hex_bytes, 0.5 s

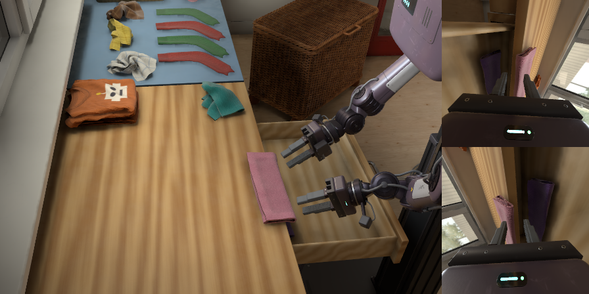R 220 942 1060, -83 45 -33, 45 89 6, 36. L 242 940 876, -89 44 8, -45 -89 -7, 36. Base. Camera 1717, 2 65 76, 100 -3 0

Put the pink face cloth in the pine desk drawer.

8038348218437FE7F9ABC8027D181D7A480181DA54800800800
